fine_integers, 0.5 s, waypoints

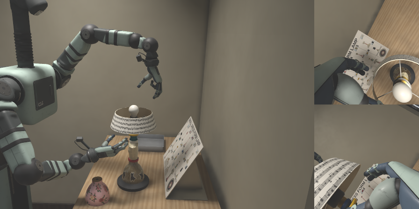R 453 29 991, 43 82 38, 88 -47 2, 67, tips 13 -1 105, 20 79 105, 5 80 105, -9 34 56. L 557 122 1195, -51 4 -86, -86 5 51, 73, tips 13 4 105, 20 -82 105, 5 -82 105, -8 -34 55. Base. Camera 779 -995 1457, -15 95 -27, 99 16 3
45300,2932,99097,-11795,-7314,-17862,6715,1283,-51,10460,1968,7893,10536,510,7955,10523,-864,3374,5600,55668,12159,119507,18691,-19890,-5465,7323,1291,384,10472,1993,-8159,10529,522,-8240,10544,-837,-3368,5507,0,0,0

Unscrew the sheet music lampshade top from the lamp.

47276,7013,100971,-11844,-7258,-17930,5185,1294,436,10459,1983,7384,10535,505,7435,10524,-864,3448,5552,53002,7701,118280,7941,-27837,-7669,5992,1305,-83,10476,1990,-7710,10525,517,-7745,10544,-837,-3368,5607,-24,-8,0
